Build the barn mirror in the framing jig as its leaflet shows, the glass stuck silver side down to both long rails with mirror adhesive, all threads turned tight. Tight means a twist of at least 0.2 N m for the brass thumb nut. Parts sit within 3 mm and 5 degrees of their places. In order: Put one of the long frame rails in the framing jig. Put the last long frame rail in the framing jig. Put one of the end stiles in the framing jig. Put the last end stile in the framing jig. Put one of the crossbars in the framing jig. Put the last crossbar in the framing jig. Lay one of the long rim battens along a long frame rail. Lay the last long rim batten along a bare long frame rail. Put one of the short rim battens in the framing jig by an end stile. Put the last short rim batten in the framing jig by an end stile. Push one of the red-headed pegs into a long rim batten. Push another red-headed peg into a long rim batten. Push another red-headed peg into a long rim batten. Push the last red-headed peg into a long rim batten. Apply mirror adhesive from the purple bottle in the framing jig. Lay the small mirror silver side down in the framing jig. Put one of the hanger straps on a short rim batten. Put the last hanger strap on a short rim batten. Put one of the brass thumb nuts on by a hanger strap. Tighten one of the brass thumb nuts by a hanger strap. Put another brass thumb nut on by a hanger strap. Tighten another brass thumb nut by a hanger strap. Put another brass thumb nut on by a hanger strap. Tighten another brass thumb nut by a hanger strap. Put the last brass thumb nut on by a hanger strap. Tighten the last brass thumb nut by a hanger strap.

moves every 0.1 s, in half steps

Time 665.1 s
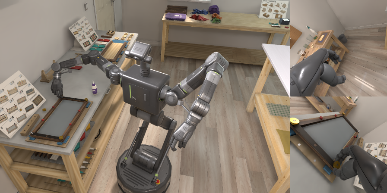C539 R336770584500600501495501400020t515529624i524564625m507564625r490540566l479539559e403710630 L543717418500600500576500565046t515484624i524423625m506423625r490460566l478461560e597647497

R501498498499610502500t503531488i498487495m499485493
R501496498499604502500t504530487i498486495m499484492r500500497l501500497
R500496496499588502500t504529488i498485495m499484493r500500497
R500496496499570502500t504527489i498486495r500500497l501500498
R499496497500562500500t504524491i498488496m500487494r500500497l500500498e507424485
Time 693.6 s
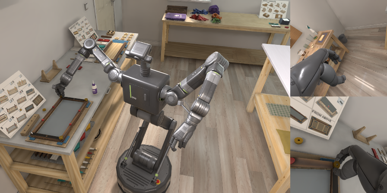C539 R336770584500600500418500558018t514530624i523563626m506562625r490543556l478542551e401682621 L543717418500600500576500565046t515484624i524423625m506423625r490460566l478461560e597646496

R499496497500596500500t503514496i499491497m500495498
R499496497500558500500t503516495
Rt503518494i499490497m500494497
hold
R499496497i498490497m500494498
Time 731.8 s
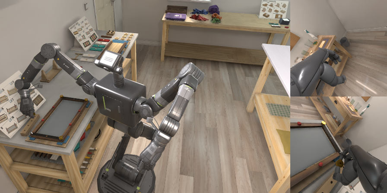C539 R313758512500600500533500406010t517529606i518565607m506545563r490538558l478541551e354659556 L504717388500600500575500566046t515484624i524423625m506423625r490460566l478461560e558646467

R510492397500464500500e474510437
R510498397500464500500e473516430
R509520408497468501500e467528437
R508540425497474501500
R505546456498484499500
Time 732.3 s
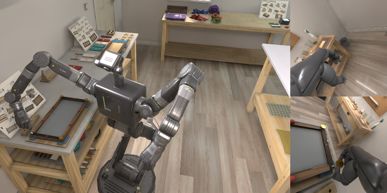C539 R316762488500600500560500420010t517529606i518565607m506545563r490538558l478541551e346664539 L504717388500600500575500566046t515484624i524423625m506423625r490460566l478461560e558646467

R500540485
R501522498
R500506500
R500500500499500502500
hold
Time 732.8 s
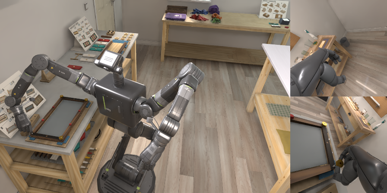C539 R316767486500600500562500421010t517529606i518565607m506545563r490538558l478541551e343669537 L504717388500600500575500566046t515484624i524423625m506423625r490460566l478461560e558646467

hold
R500502500
R499508502498500499500
R501510503
R500510500
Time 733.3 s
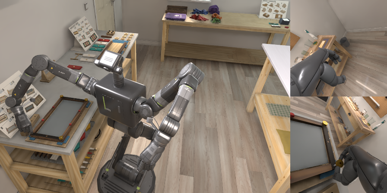C539 R316769486500600499562499421010t517529606i518565607m506545563r490538558l478541551e342670538 L504717388500600500575500566046t515484624i524423625m506423625r490460566l478461560e558646467

R500510500498500499500
R500510500
R500510500
R500510500
R501510498
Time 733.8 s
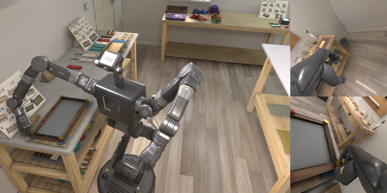C539 R316772486501600498562498421010t517529606i518565607m506545563r490538558l478541551e341672538 L504717388500600500575500566046t515484624i524423625m506423625r490460566l478461560e558646467

R501510498
R500510500
R500508500
R500506500
hold
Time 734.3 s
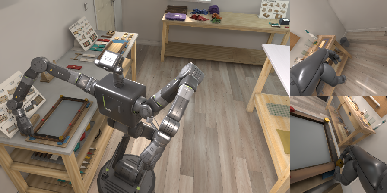C539 R316775486501600498562498421010t517530606i518565607m506545563r490538558l478541551e340674538 L504717388500600500575500566046t515484624i524423625m506423625r490460566l478461560e558646467

hold
R500500500500512500500
R500500500500528500500
R500498500500560500500
R499498497499590497500
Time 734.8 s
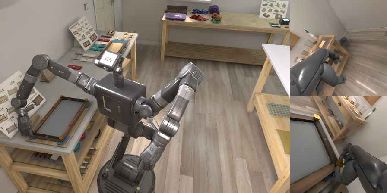C539 R316775486500600498535498406010t517530606i518565607m506545563r490538558l478541551e342671542 L504717388500600500575500566046t515484624i524423625m506423625r490460566l478461560e558646467

R501498498499606497500
R500498500501610498500
R501498498503608499500
R501500498501606498500
R501500498501604498500
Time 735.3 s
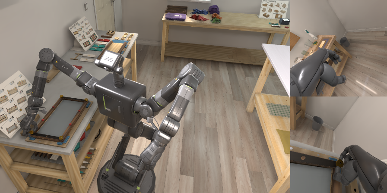C539 R316775486501600497441498419010t517530606i518564607m506545563r490538558l478541551e346670558 L504717388500600500575500566046t515484624i524423625m506423625r490460566l478461560e558646467

R499498497501604498500e480566535
R499498497503604499500
R498498495503608499500e465542455
R497498497503610499500e470510418
R497498497503610499500
